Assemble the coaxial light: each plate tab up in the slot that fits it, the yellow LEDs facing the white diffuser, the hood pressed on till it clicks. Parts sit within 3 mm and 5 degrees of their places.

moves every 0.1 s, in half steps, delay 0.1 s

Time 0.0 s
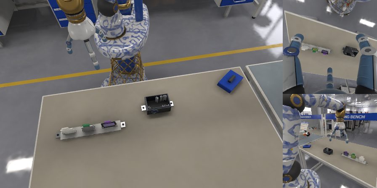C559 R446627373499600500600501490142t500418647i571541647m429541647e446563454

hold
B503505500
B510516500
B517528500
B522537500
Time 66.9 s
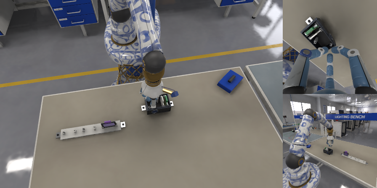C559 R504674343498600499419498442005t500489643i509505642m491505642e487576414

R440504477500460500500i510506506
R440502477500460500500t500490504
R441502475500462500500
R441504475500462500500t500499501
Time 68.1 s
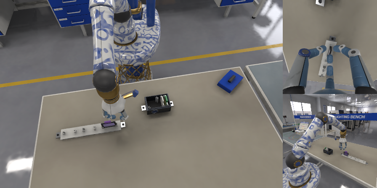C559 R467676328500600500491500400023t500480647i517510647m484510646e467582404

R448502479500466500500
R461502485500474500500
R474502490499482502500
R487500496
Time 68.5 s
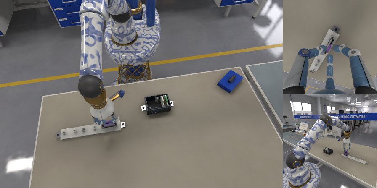C559 R457677324501600501513501401023t500480647i517510647m484510646e461586400

hold
hold
hold
R501512498498502499500
R501524496
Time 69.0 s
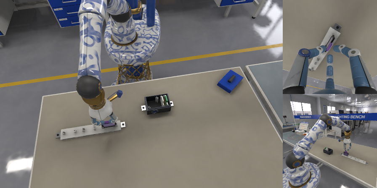C559 R456677324500600500515500401023t500480647i517510647m484510646e460587400

R501530498
R500528500t500503500i498499500m502499500
R500518500t500505500i496498500m504498500
R500508500t500505500i496497500
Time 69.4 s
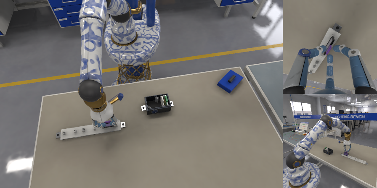C559 R456683323500600500514500401022t500481647i517510647m484510646e460588399

Rt500505500i496497500m504497500
Rt500505500i496497500m504497500
Rt500505500i495498500m504497500
Rt500501500i495497500m504497500
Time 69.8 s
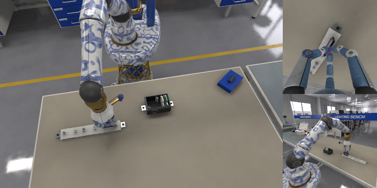C559 R456684323500600500514500401011t500487647i512507647m488507647e460589398

Ri500500499m505497499
Rm506496499
Rm506496499
Rt500506497i495497498m504497497
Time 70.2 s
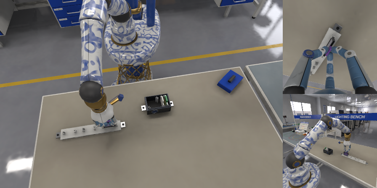C559 R456684323500600500514500401008t500487648i510506647m492505647e460589398

Rt500513494i486492493m511493492
Rt500518490i480488487m518488486
R500496500t500518490i482488487m519487485
R500480500t500518490m519486485
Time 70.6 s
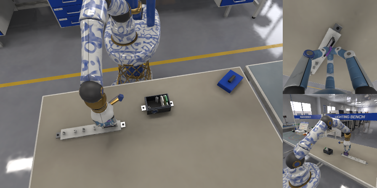C559 R456684323500600500514500401002t500489647i506505645m494505646e460589398

R500458500i484488488m518486485
R500436500500494500500
R500422500500486500500
R500428500500484500500
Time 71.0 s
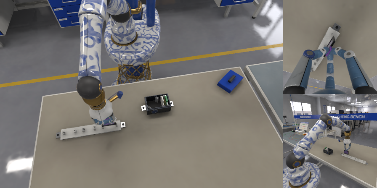C559 R456676323500600499515499401001t500489646i506505645m494505646e460586400

R500444500500486500500
R500470500
hold
Rt500517490i484487488m517485486
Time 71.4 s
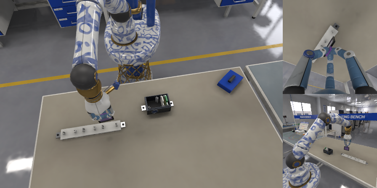C559 R456664323500600499525499403001t500489646i506505645m495505646e460584403

hold
R502498501500498500500
R518500510500492500500
R540500519502486501500
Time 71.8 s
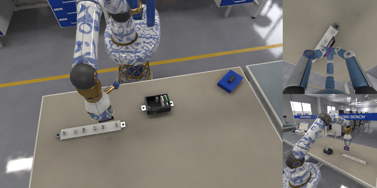C559 R456664323500600499525500403001t500489647i506504645m494504646e460584403

R567500532502476501500
R585502542502468501500
R596502547502462501500i485487488m516484486
R602502549504460501500
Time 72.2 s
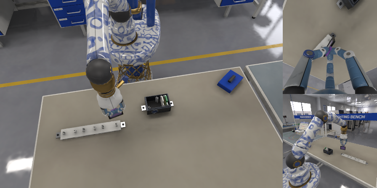C559 R469665329500600500540500408001t500489647i506504645m494504646e464579407

R602502549504462501500
R604502550502462501500
R602500549502462501500
R594502547504464499500
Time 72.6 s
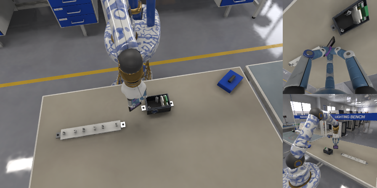C559 R487665338498600501561502421001t500489647i506504645m494504646e471575413

R576502537503470499500t499518490i486487489
R554500528502478501500
R529500515
hold
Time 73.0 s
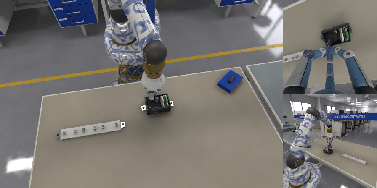C559 R506666347497600502579504439001t500489647i506504645m494504646e476574415

R500500500501500498500
hold
hold
R501516503t499518489i487487489m515484486
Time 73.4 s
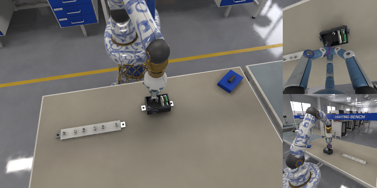C559 R507666348497600503580504440001t500489647i506504645m494504646e476574415

R503532503
R503538503
R501534503
R500528500e495508488
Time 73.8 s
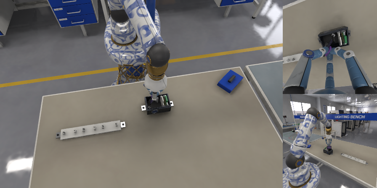C559 R508671349497600503580504440001t500488647i506504645m494503646e477575413

R500526500t499519490i488487490
R500532500
R499540502
R500540500
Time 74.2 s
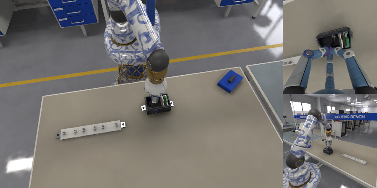C559 R508677349498600503580504440001t500488647i506503645m494503646e476577411

R500534500
R500520500
Rt499519489i489488491m514483487
hold
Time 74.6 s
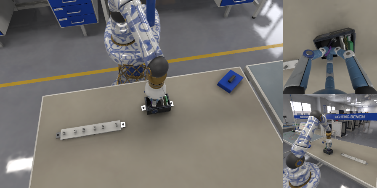C559 R508684349497600503580504440001t500488647i506503645m494503646e477579408

hold
R499498502t499510495i494493496m508492494
R499496502t500500501i499500500m501500500
Rt500499500i501500500m499500500
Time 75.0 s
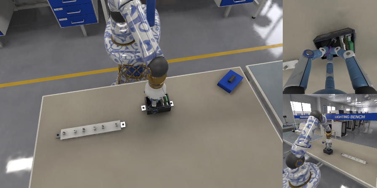C559 R508684349498600503580503440002t500488647i506504645m494504646e477579408

Rt500499499i501500499m499500499
Rt500498499i502500499m498500499
Rt500498499i503501499m498501499
Rt500495500i507503501m492504500
Rt500497500i509504502m491505501
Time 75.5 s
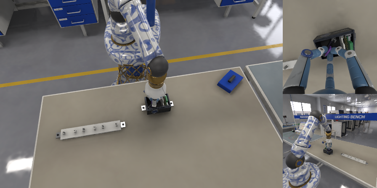C559 R508684349498600503580503440007t500485647i508505645m492505646e477579408

R500486500i506503502m493503501
R500466500m497501501
R515452505500494500500t500495499i505503500m495503500
R540446513500484500500t500491500i508505500m493504500
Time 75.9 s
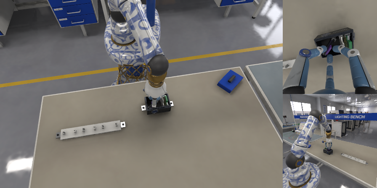C559 R508681349498600503580503440021t500482647i516509646m484509646e477578409

R566462523500474500500
R585486529498466499500
R593502532498462499500t500499500
R597506533500460500500m499501500
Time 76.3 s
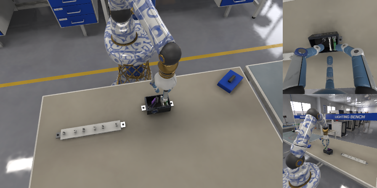C559 R520673353497600501589503455037t500473647i523513646m478513646e480576412

R595506532501462498500
R597506533501462498500
R593506532499462497500
R595506532499462497500
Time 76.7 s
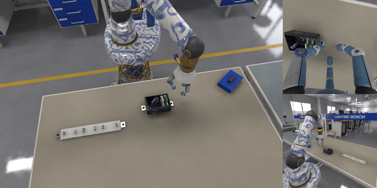C559 R540675359497600501598503481038t500473647i523514646m477514646e489579410

R593506532501462498500
R597504533501460498500
R595506530499462497500
R595506532499462497500
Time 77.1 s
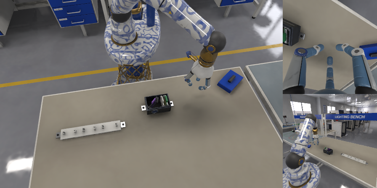C559 R558676365498600501600502506038t500473647i523514646m477514646e498585408

R593506532499462497500
R593506532501462498500
R595510532501462498500
R595514532499462497500
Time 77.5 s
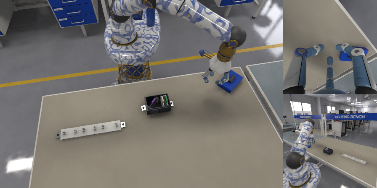C559 R580677372498600500593501537038t500473647i523514646m477514646e511594407

R593520532499462497500
R589524530499462497500
R578526525501468498500
R559522519499476497500
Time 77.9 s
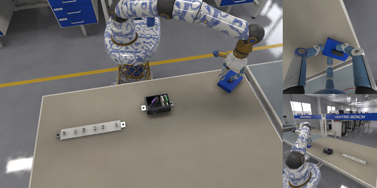C559 R600681379499600500579501561038t500473647i523514646m477514646e526608410

R536514512499486497500
hold
hold
hold
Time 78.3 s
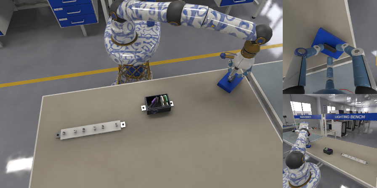C559 R608684382499600500572500570038t500473647i523514646m477514646e534618413

R499500497
R495510490501502498500
R489522482
R488528484
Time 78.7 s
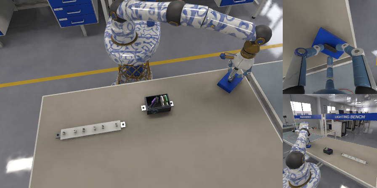C559 R608685381500600500572500570038t500473647i523514646m477514646e533617413

R494530494t500503500i498499500m502499500
R498520499t500505500i496498500m504498500
R500510500t500505500
Rt500505500i496498500m504497500
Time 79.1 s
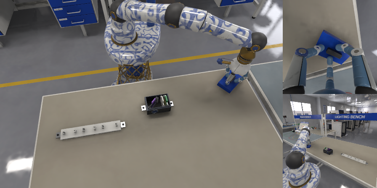C559 R607691379500600500572500569034t500476647i522513647m478513646e532618411

Rt500505500i496497500m504497500
Rt500505500i496497500m504497500
Rt500505500i496497500m504498500
Rt500505500i496498500m504498500
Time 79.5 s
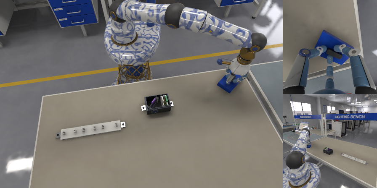C559 R607691379500600500572500569023t500482647i517510647m483510647e532618411

Rt500503500i496498500m504498500
Rt500500499i495498500m501500500
Rt500506497i494497497m506496497
Rt500516492i483490489m518490489
Rt500520490i478488485m524487485
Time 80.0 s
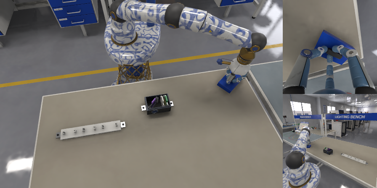C559 R607691379500600500572500569017t500484647i514508647m485508647e532618411

R500496500
R500478500
R496458499500502500500t500516491
R477438493500504500500
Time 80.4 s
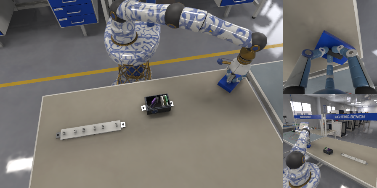C559 R607690379500600500572500569013t500487646i513507646m487508646e532618411

R454430485500508500500t500517490i478487484m523486484
R427446479500514500500t500520489i475486482m526485482
R406466472500518500500t500522487i472484479m528483479
R395480468500518500500t500523486i471484478m530483477e409428475
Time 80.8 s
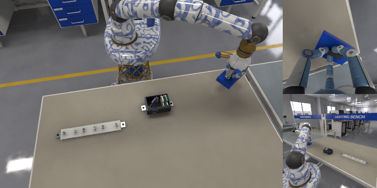C559 R601678377501600500575500566012t500487646i513507646m486508646e524606409

R393482468502518501500
R393482468502518501500t500522486
R395482468502520501500
R395482468501520503500
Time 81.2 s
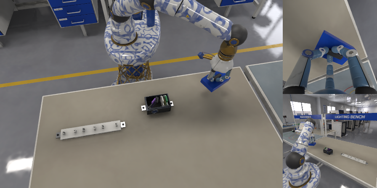C559 R576674370501600499584499554012t500488646i512507646m487508646e505591406

R395484468501518503500
R393486466501518503500
R395488467502520501500
R395490467502520501500
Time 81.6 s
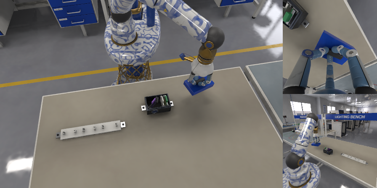C559 R554671363501600499591500542012t500488645i512507646m487508646e491582408

R395494468501518503500
R395498468499518502500
R397500469500518500500
R397500469500520500500
